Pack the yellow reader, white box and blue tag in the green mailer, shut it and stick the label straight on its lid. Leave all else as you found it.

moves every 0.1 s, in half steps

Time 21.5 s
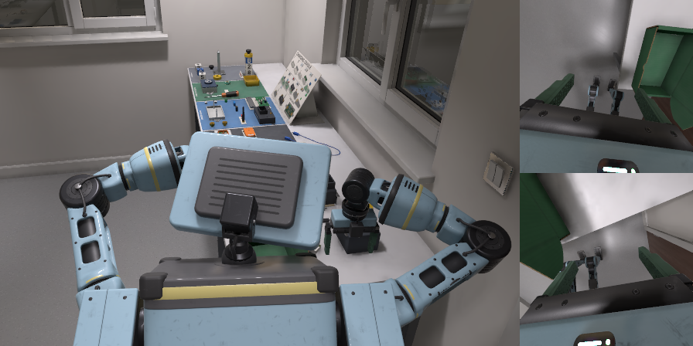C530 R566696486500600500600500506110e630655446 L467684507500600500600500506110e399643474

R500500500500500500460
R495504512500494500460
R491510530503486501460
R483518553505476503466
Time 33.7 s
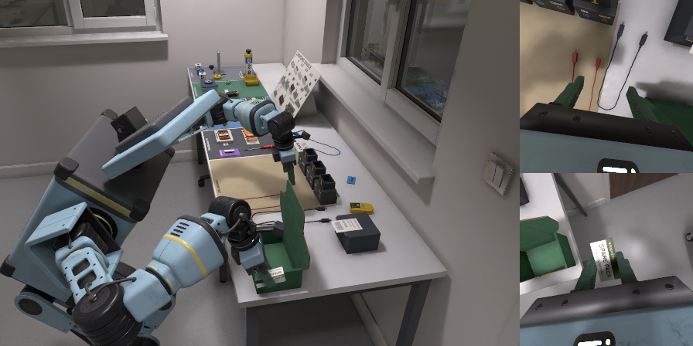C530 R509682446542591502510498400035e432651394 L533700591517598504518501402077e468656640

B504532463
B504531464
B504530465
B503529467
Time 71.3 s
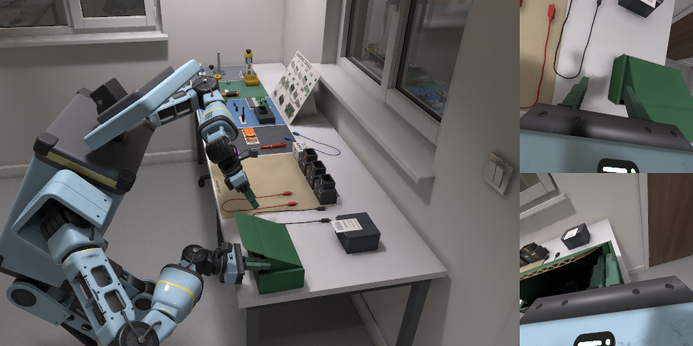C530 R511713491596521517515509402002e434696409 L504703556549586486512477403070e457638633

L584498480476548516540
L577506464483550512531
L566514450484552509500
L553518433478556505500
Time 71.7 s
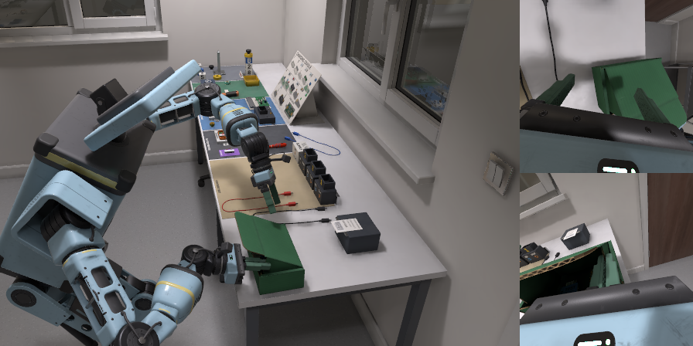C530 R511713491596522517515509402002e434697409 L520704547530585458479463410108e458644634

L538522419473560500500e530594455
L523524411468558497500e524610449
L512530410467554496500
L504532417477540493500
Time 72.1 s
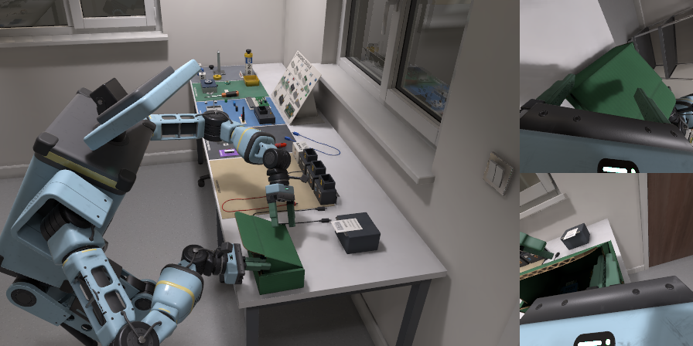C530 R511713491596522517515509402002e434696409 L524709531511574434449447432108e464665622

L499532429488524489500
L493522458498510486500
R500500500502500499512 L491512486502502485500
L496502499
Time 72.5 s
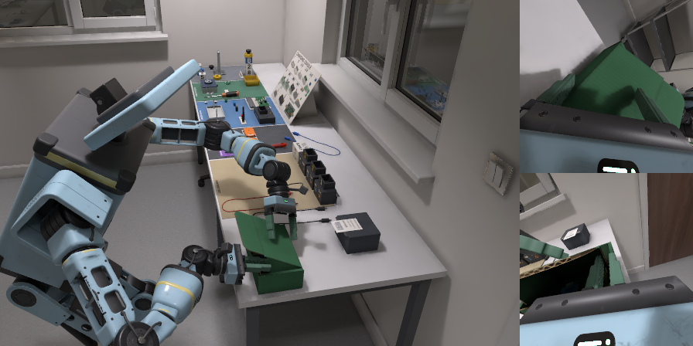C530 R511713491596521517515509402014e434696409 L524713521510570429437450441108e465670615

hold
L498502501502500499500
R495498497
R466492492498500501500
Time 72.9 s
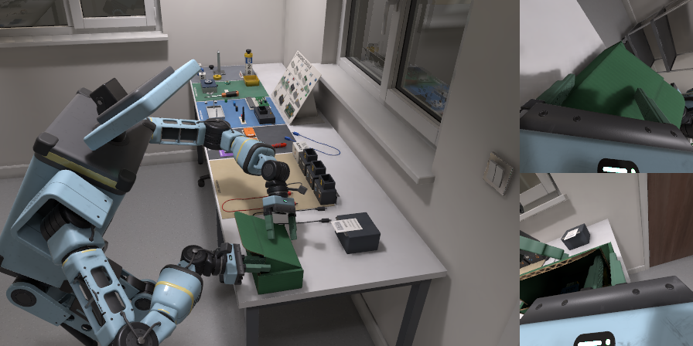C530 R510712490596521517515509402014e434696408 L523713521511570430437450441108e465670616

R441486485497500505500
R454488474493496523500 L499502498501500496500
R481492466486492542500 L499504498502502493500
R493490464482490550500 L498506501504502492500
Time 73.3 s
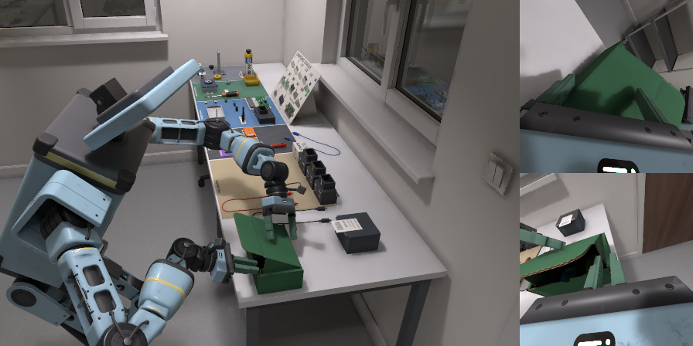C530 R502710485591538518517506402014e431689402 L523713521512570430436452441108e465670616

R492490467482490550500 L498504501504500492500
R490488468482490550495 L498504501503500491500
R483486478482488552500e525436494 L497506499504500486500e499488509
R474480491482486556497e536452508 L497508499505500482500
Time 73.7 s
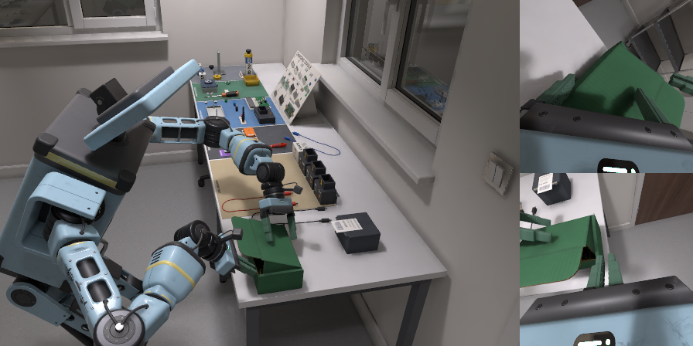C530 R499707478566574516524500403005e434675398 L523714521519571432432459439108e465669618

R466474506482482556497 L498508501506500477500
R458476528482480556500 L498510501506500473500
R456484553482478552500 L497512499507500469500
R458500582484474543500 L497514499509500468500
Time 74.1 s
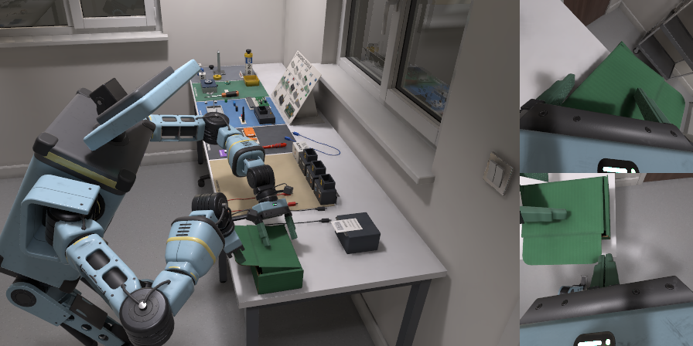C530 R491702486530595512540499408000e447669407 L522716521533568435425477438108e464667621

R463518597488474529500 L498512501508500470500
R469526602491480519500 L498508501507500475500
R473532596493486513500e552512586 L498506501505500482500e499502503
R480534590498490507500 L500504500503500489500
